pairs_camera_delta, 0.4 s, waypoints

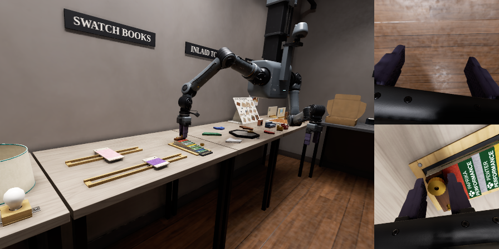R -24 66 1285, -6 98 20, 51 20 -83, 34. L 807 114 1312, -6 98 20, 83 -6 55, 94. Base. Camera 382, 6 -98 -20

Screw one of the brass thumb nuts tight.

R: position x=+0 y=+0 z=+0 rotation rx=+0.0 ry=+0.1 rz=+0.1 grip=-21 | L: position x=+0 y=+0 z=+0
